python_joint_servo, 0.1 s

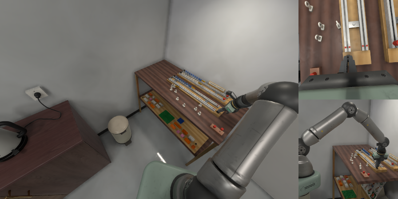R joints 28 48 -1 86 30 47 76, 605 -224 875, 21 29 -93, 80 -59 0, 4. Torso joints 536. Base. Camera 8 171 1544, 63 18 -75, 27 -96 0
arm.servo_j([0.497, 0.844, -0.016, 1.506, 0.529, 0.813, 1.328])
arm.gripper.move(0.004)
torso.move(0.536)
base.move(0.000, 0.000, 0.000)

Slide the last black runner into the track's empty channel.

arm.servo_j([0.490, 0.851, -0.016, 1.503, 0.531, 0.807, 1.333])
arm.gripper.move(0.000)
